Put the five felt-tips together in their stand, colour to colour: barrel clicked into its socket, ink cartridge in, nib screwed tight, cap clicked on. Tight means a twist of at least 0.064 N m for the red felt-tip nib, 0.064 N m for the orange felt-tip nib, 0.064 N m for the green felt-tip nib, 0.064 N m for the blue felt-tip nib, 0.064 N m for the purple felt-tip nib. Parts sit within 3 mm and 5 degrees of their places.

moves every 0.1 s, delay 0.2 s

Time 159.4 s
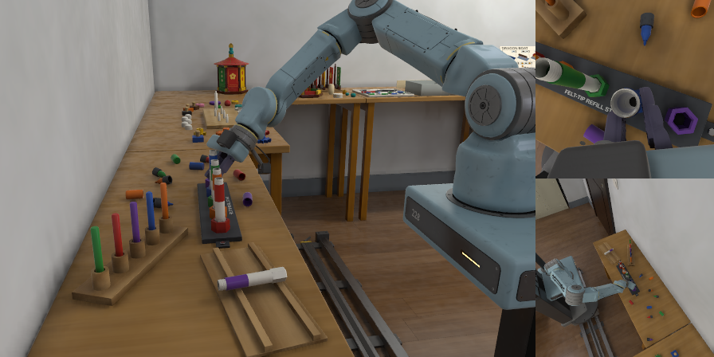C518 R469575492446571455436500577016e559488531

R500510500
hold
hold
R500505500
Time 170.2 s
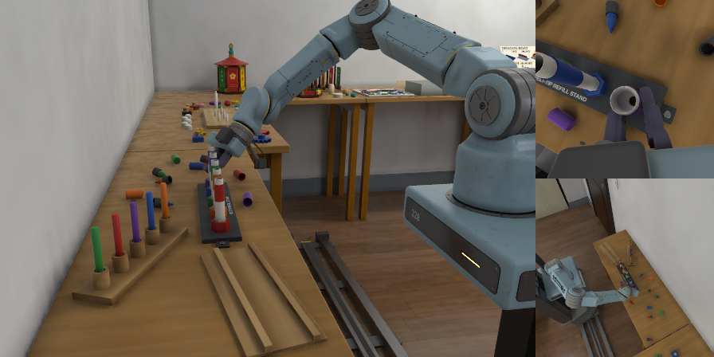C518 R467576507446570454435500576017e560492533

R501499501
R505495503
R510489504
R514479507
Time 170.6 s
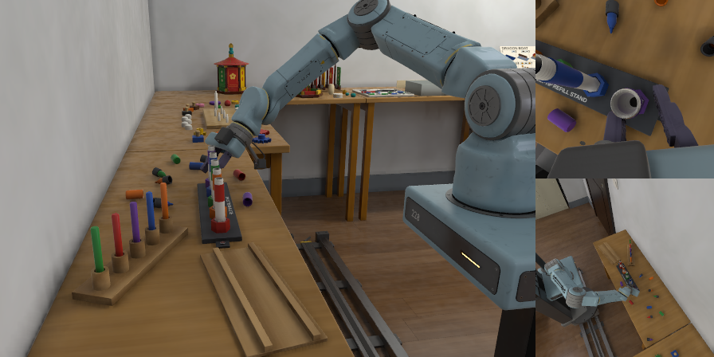C518 R467576507446571454435500576031e560492533

R517469508501501499500
R520460499503503497500
R521457485504504494490
R517460471505506492500
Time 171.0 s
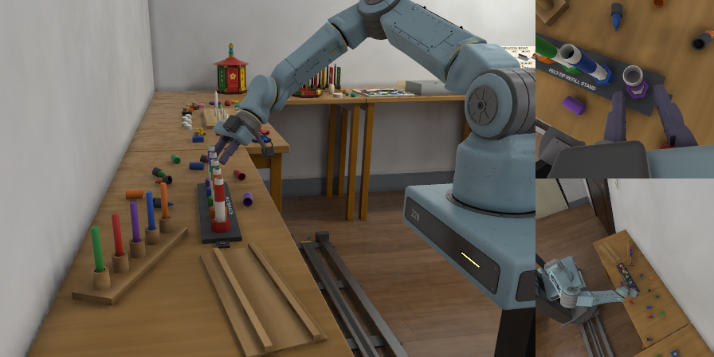C518 R473568510446571455435500576031e566484532

R512466462506507491500
R506470454507507491500
R501475450507507491500
R496480450506507491500
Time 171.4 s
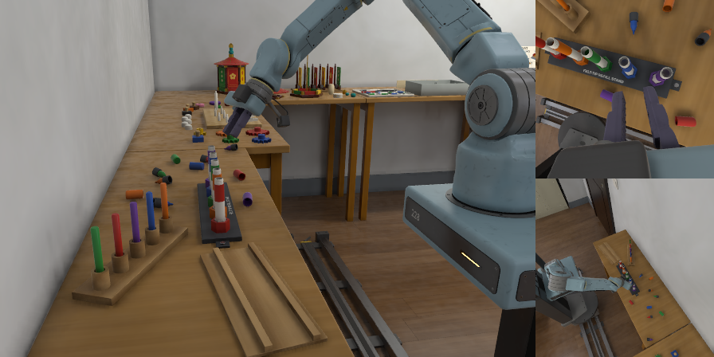C518 R480550499451580465443501582021e569459516

R492482449505507490500e482474443
R489486450505507490500e482485454
R486488450505508490500e480491458
R483490451505507491500e479497464
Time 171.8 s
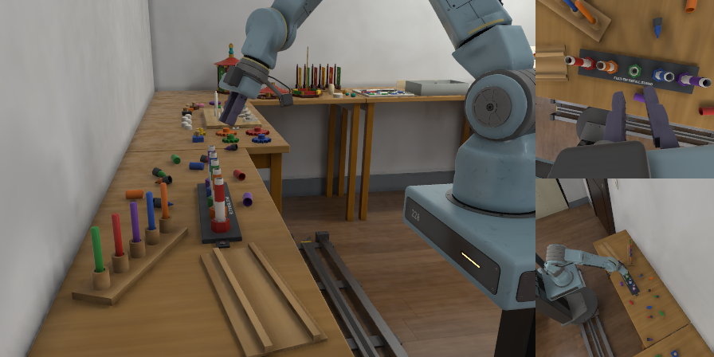C518 R479540477459589477452500588021e561442489

R482492454504507491500e477501466
R480496455504508490500e473505465
R477498453504508490500
R473501452504507490500
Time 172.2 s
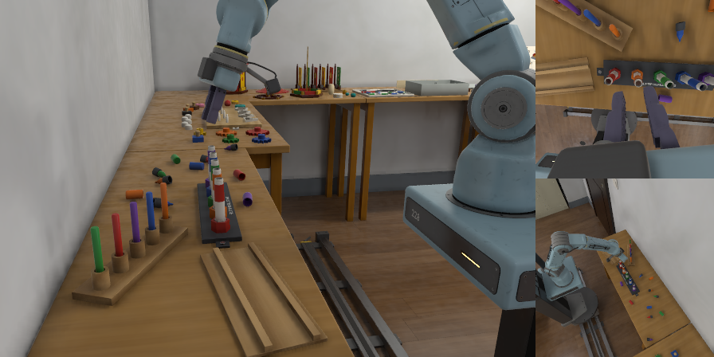C518 R472536457470595487461500592021e552440472

R471505453503507490500
R468512454503508489500
R468521460503508489500
R472529468502506491500
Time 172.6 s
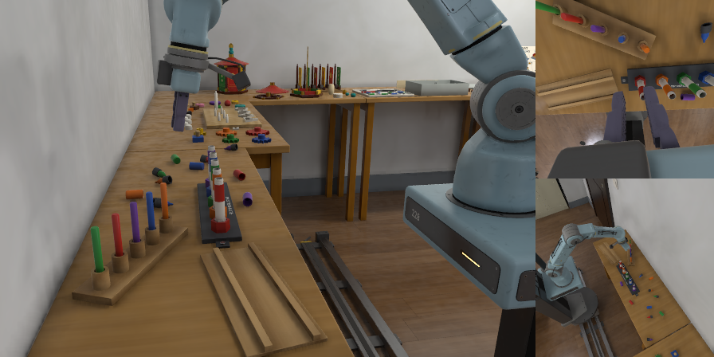C518 R460536436485599495472500596021e537447457

R479535477501505494500
R486532486501503496500
R493524495
R498514499
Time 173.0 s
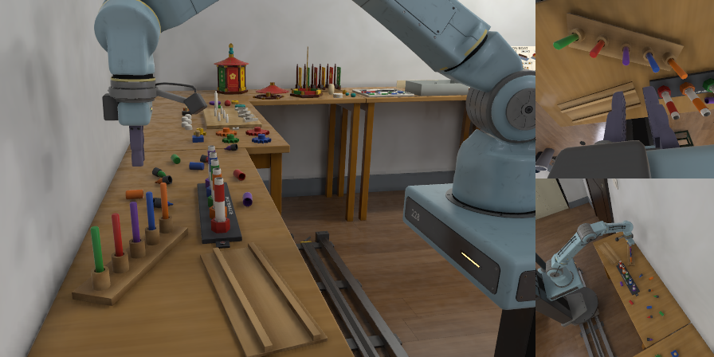C518 R448548422498600499482500598021e520464445

hold
R500501500
hold
hold
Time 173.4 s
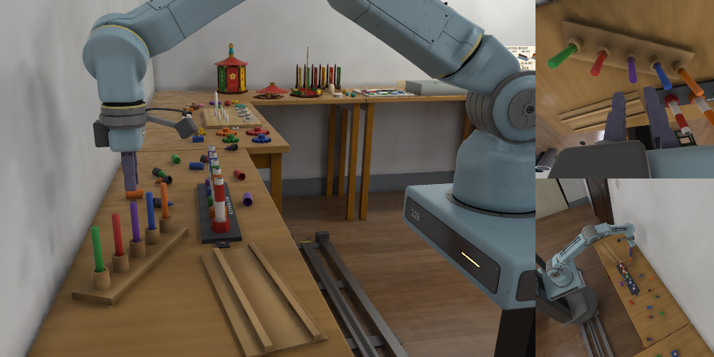C518 R446555420500600500483500599021e516469443

hold
R500509501
R499517503
R499520503500501499500
R499517503
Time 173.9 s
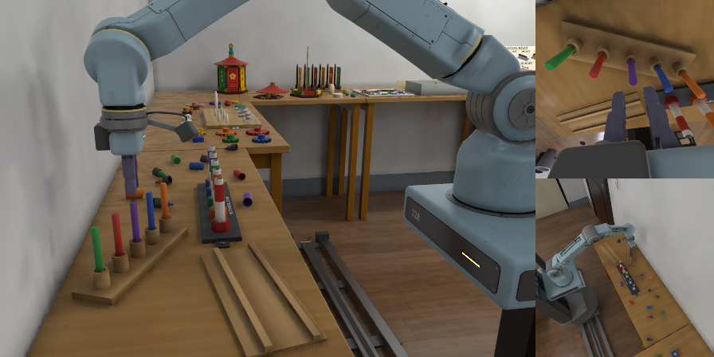C518 R446557421500600500483500598021e516470444

R500512502
R500506501500500500479
hold
hold
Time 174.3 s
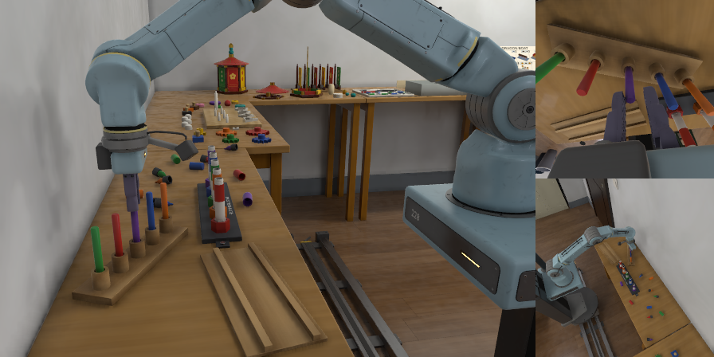C518 R446564422500600500483500599019e513473444

hold
hold
hold
R500499500
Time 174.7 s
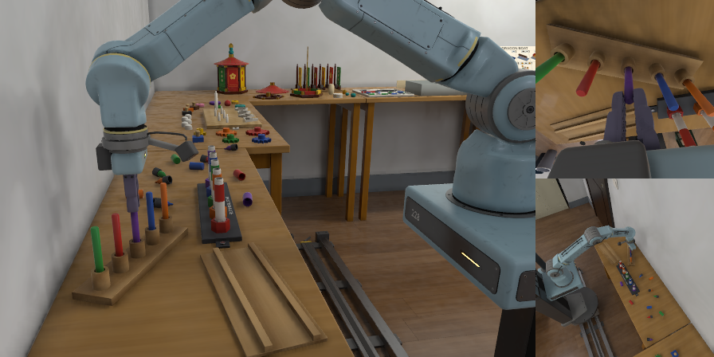C518 R446564422500600500483500599009e513473444

R500493500
R500484500
R500469501
R501457503500502500500
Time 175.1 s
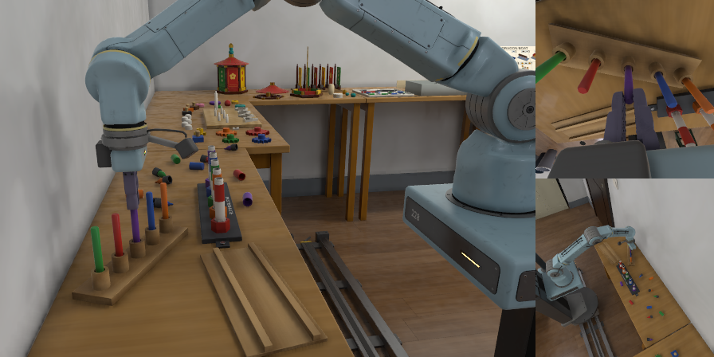C518 R446561422500600500483500599009e514472444

R502449511500507500500e516477507
R504449522500512500500e518476512
R507457536500515500500
R510467545500515500500
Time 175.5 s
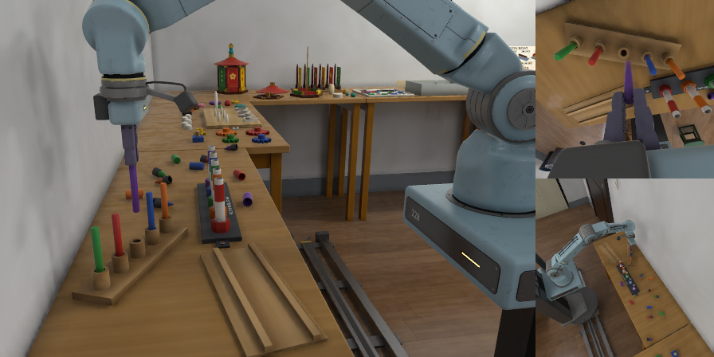C518 R446543425500600500491500600009e519465445

R512478553500515500500
R512487555500514499500
R512493558500514499500
R513498558500514500500
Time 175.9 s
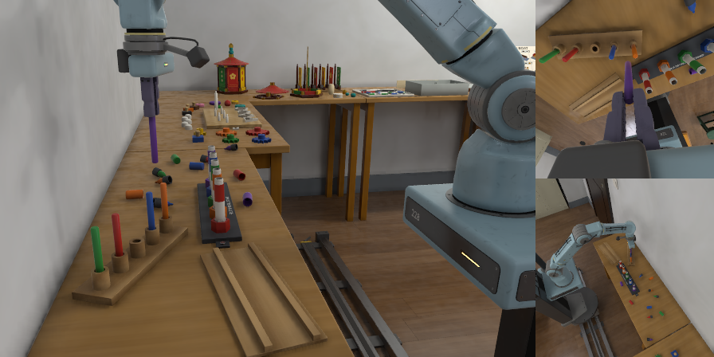C518 R451530445500600500514500599009e527455453

R514500559500512500500
R513502559500509500500
R512504557500505500500
R514505558e509502529
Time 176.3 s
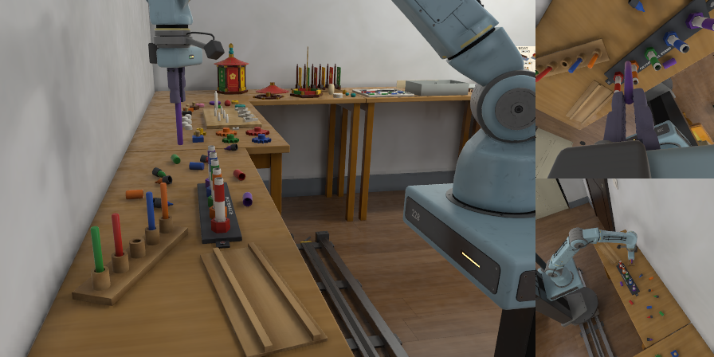C518 R457529471500600500532500595009e533451464

R514507558e508504530
R513509556
R511510546
R509512537
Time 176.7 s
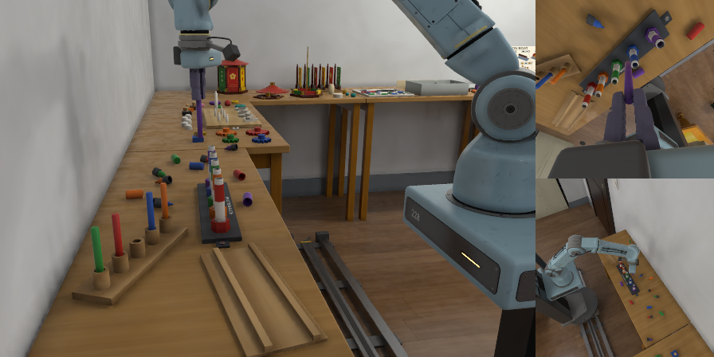C518 R463531496500600499535501594009e537452476

R505513520
R501512506
R500508500
hold
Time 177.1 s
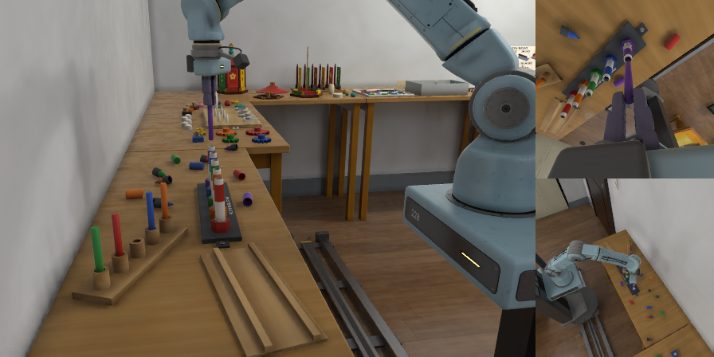C518 R467537509500600499535501594009e538455483

R500500500
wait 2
R500501500
R499502500
R499504500499500501500
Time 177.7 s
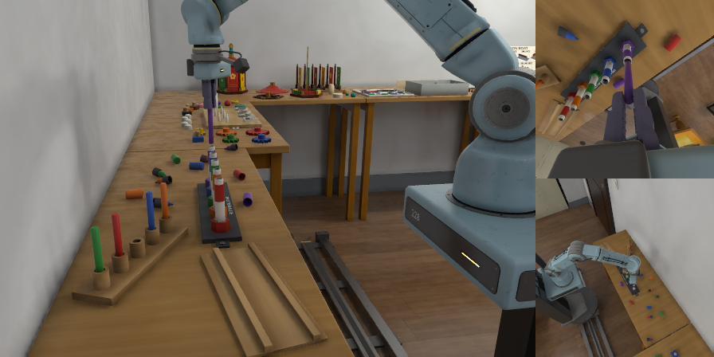C518 R467538509500600500535500594009e537455484

R500506500
R501507501500500500500
R500507500
R500506500
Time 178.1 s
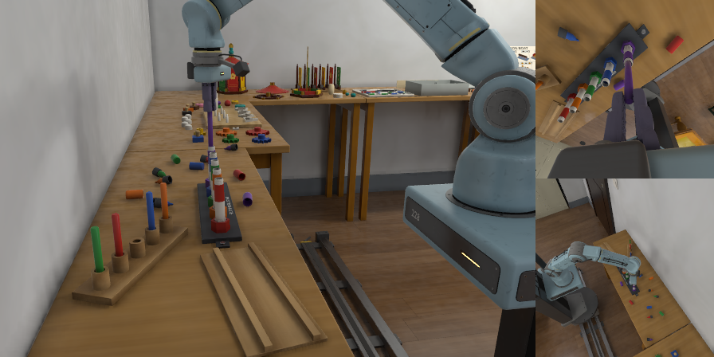C518 R467540509499600499535501594009e537456485

R500508500
hold
hold
hold
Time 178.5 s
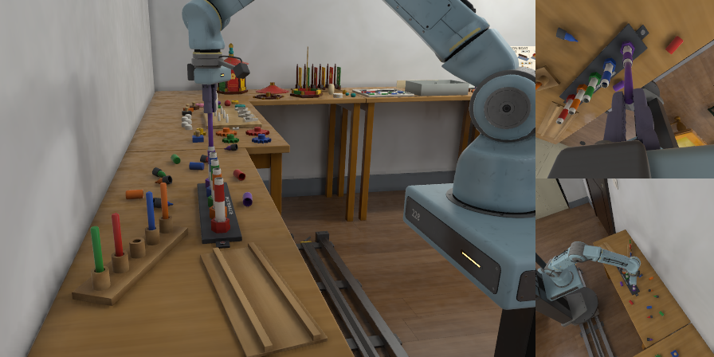C518 R467541509499600499535501594009e537456484

R500513500
R500520500
R500526500
R500530500
R500532500
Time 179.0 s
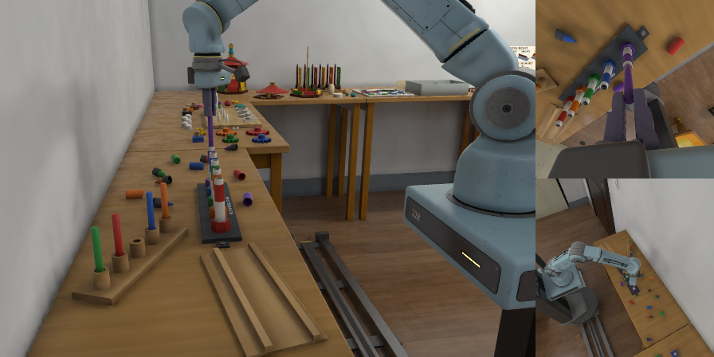C518 R467543509499600500535501594009e536457485

R500532500
R501531499
R501528500
R500524500
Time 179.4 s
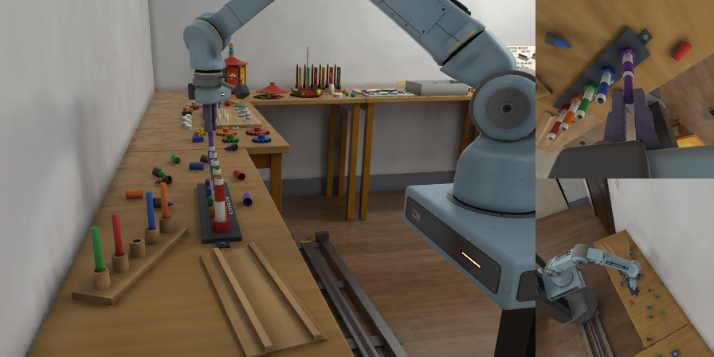C518 R466552509499600500535501594009e533461486

R500521500
R501516500
hold
hold
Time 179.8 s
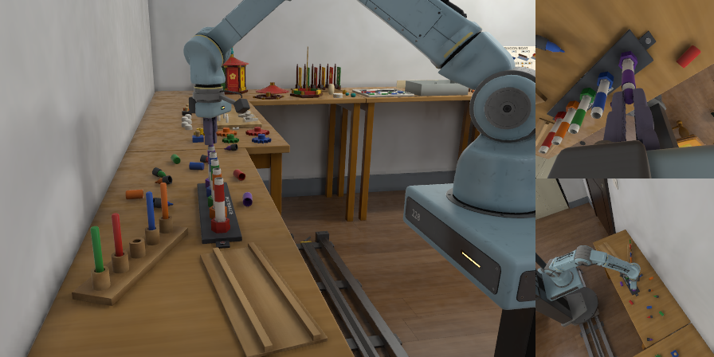C518 R466559509499600500535501594010e531464487

R501506500
R501502500499500499511
R501501500
hold
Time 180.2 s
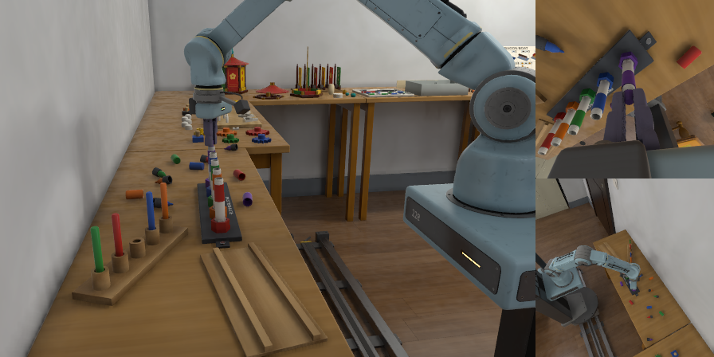C518 R466559509499600500535501594009e532463487

hold
R500499500
R499493499
R499487496
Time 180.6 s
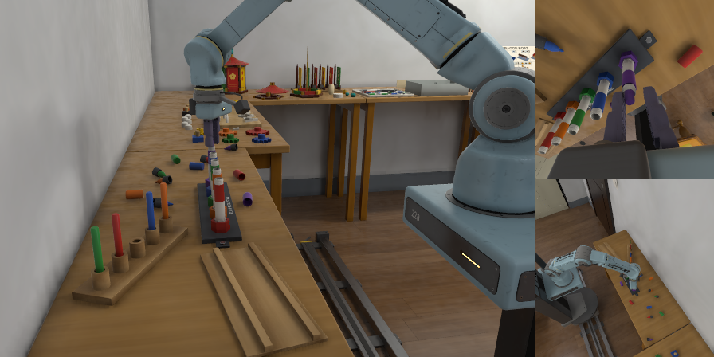C518 R467559509499600499535501594021e531464488

R498484491500499500500
R496485484500498500500
R493489471500496500500e500493488
R491493457500492500500
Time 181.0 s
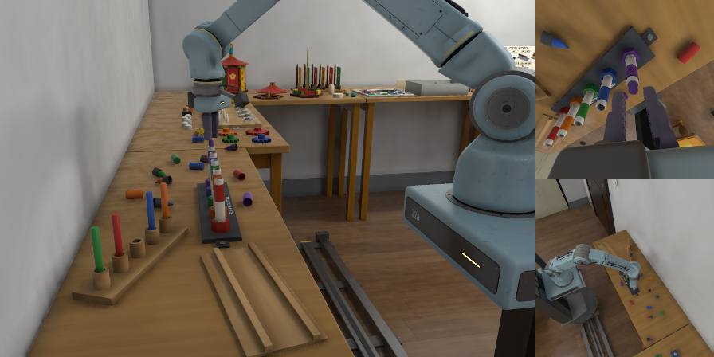C518 R466554507499600499534501594021e533461486

R489497448501489500500
R488498445501488500500
R488499443500488500500
R488499443500488500500
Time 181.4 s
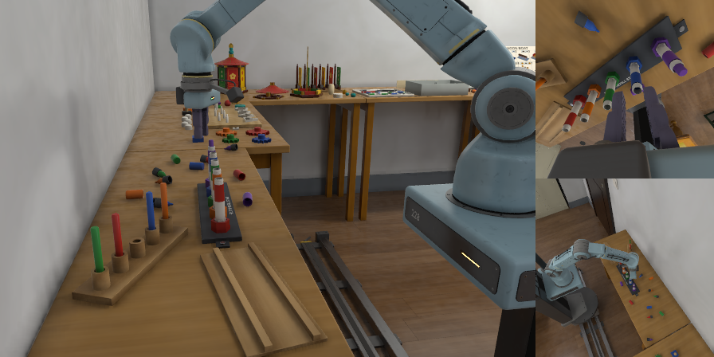C518 R462551490499600499524501597021e531458478

R489500444500488500500
R489501444500487500500
R488502443500487500500
R488503445500488500500
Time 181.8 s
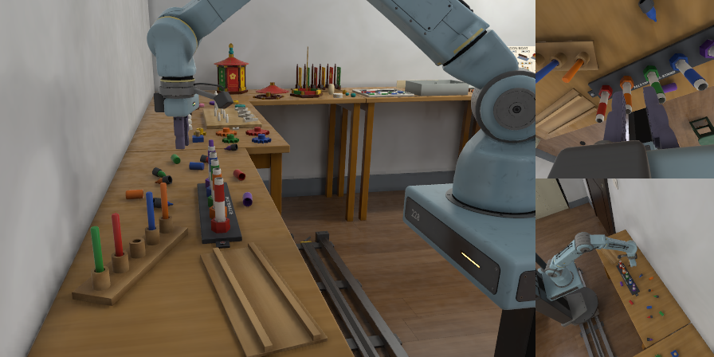C518 R456551463500600500503500600021e526459463

R489505450500490500500e487511479
R491506455500492500500
R494508469500495500500
R496508483
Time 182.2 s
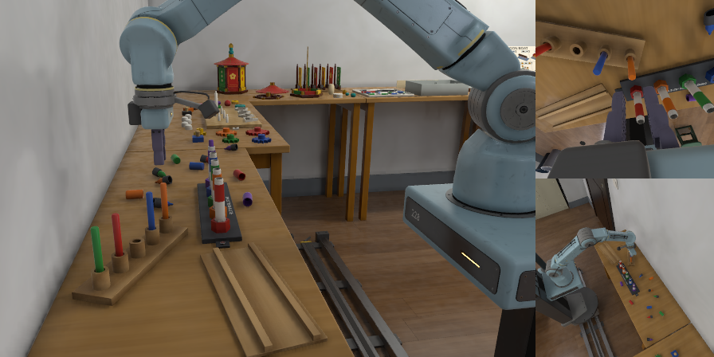C518 R451552440500600500486500599021e520463453

R498506495
hold
hold
hold
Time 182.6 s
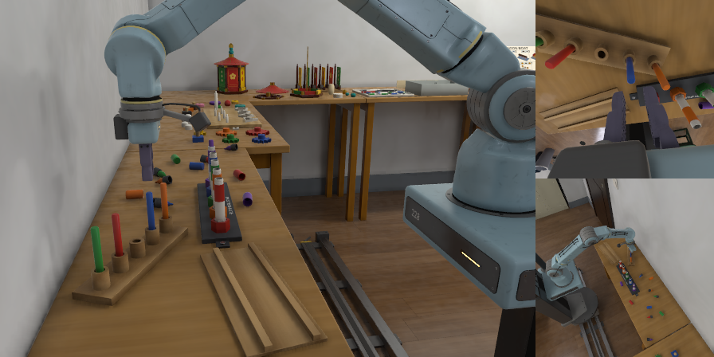C518 R449555433500600500483500599021e519465451

hold
R500508501
R500517501
R500520501
R500518501
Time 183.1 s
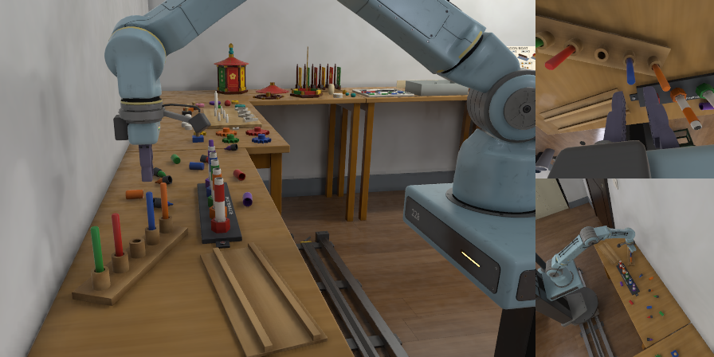C518 R449557433500600500483500599021e518467451

R500511501
R500506501500500499479
hold
hold
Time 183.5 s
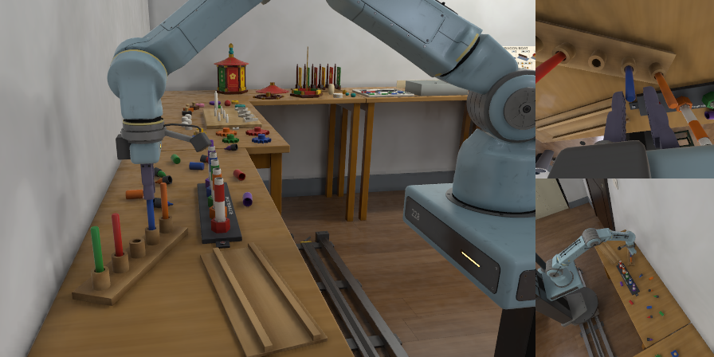C518 R449563434500600500483500599021e516469451

hold
hold
hold
R500499500
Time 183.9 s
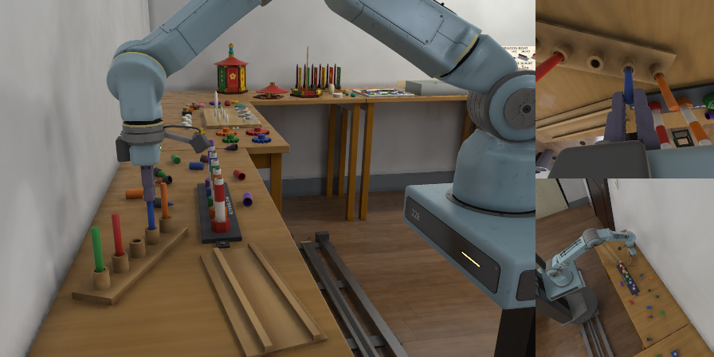C518 R449564434501600500483500599010e516470451

R500493500
R500486500
R501478501
R502471504
